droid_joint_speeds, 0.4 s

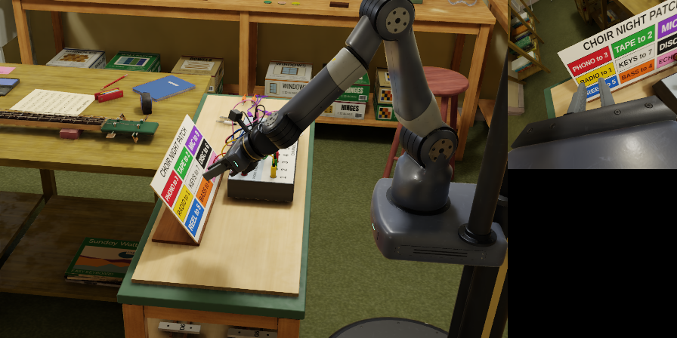R joints -23 31 101 -82 27 -75, 586 121 201, 75 -16 -64, -20 -98 1, 24. Torso joints 529. Base. Camera 378 1488 998, 7 -87 -49, -100 -9 2

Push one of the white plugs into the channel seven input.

[0.01, 0.00, 0.00, 0.00, -0.01, 0.00, 0.78, 0.000, 0.000, -0.097, -0.001]
